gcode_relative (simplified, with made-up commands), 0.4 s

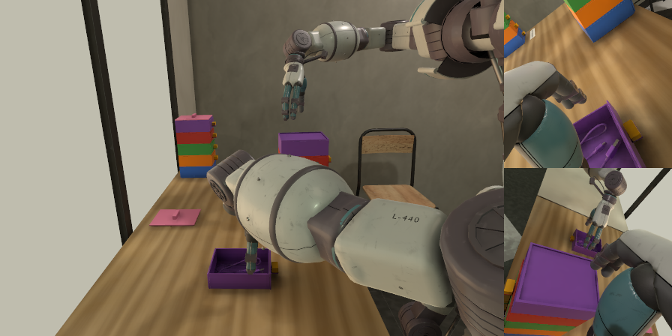R 424 -404 337, -2 0 -100, 33 95 0, 119, tips 21 -19 149, 30 135 151, 6 135 152. L 570 51 79, 0 0 -100, 2 100 0, 119, tips 21 20 149, 30 -132 153, 5 -136 152. Base. Camera 540 757 509, 3 -95 -31, -100 -3 -3

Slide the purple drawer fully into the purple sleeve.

T2 G91 G1 X-2.2 Y-2.1 Z-3.1
